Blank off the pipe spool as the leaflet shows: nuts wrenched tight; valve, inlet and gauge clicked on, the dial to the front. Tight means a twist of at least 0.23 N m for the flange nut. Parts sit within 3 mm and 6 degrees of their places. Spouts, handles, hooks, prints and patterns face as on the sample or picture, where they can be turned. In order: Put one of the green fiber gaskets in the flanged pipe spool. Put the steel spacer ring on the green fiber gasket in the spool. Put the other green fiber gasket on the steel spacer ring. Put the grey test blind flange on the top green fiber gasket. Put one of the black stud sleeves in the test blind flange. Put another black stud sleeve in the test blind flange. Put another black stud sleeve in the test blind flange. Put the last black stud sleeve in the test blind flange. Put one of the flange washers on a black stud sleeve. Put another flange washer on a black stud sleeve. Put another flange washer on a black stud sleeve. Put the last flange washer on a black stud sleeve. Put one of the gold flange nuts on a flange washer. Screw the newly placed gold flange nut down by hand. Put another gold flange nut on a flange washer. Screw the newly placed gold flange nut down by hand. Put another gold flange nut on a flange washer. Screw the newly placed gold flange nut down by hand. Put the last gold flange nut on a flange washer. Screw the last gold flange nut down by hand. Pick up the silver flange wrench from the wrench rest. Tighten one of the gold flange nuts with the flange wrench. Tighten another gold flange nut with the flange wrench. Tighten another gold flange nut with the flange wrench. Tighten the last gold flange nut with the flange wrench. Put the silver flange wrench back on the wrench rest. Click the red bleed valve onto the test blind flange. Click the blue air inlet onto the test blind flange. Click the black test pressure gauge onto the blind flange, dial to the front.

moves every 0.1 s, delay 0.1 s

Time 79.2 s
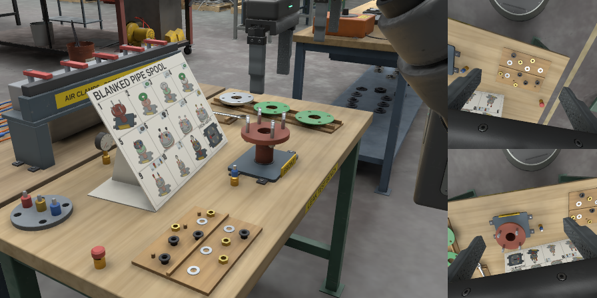C525 R555543478500600500457500410110e596468527 L521550417500600500457500410110e507468356

hold
B500500497
B500500488
B500500475
R501500501 B500500463
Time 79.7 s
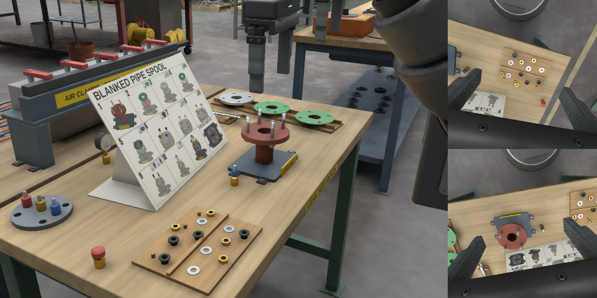C525 R557543479500600500455500411110e598468527 L521550419500600500455500411110e506468357

B500500452
R502500502 L501500502 B500500444
B500500435
B500500429
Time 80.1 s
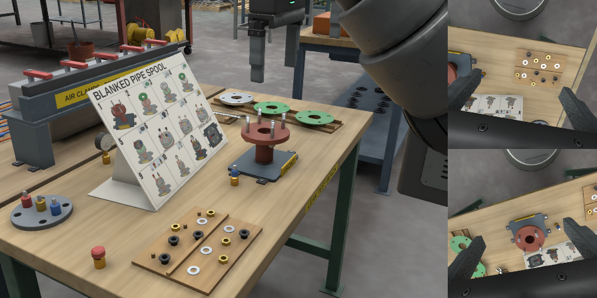C525 R569543487500600500442500418110e615468528 L524550433500600500442500418110e501468372

L501499500 B500500424
B500500422
R501500500 B500500421
B500500421
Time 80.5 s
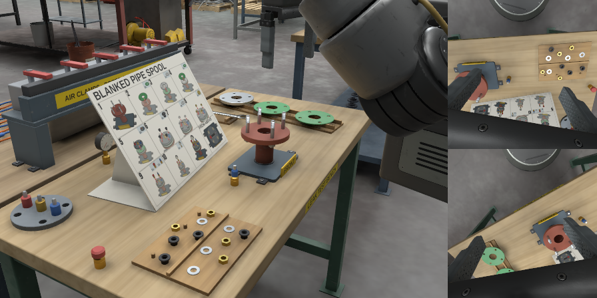C525 R589543496500600500425500434110e642468526 L534550453500600500426500433110e497468398

B500500425
B500500431
B500500438
B500500446
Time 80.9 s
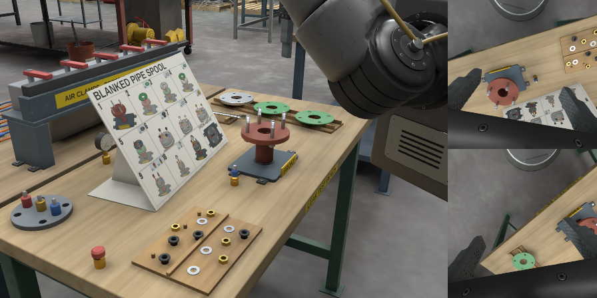C525 R610543500500600500413500451110e669468517 L547550470500600500413500451110e499468425

B500500456
B500500467
L499500499 B500500479
R498500500 B500500491
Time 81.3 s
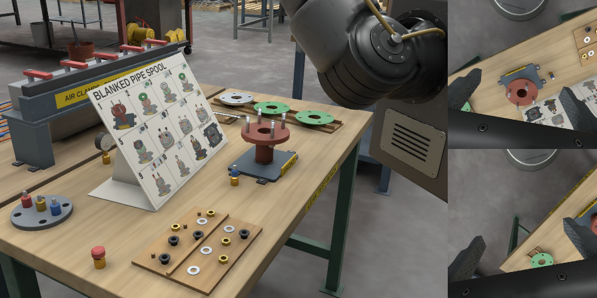C525 R622543500500600500407500462110e684468509 L556550478500600500408500462110e503468441

L498500499 B506500503
B516500514
R498500501 B529501525
R496501504 B541501534
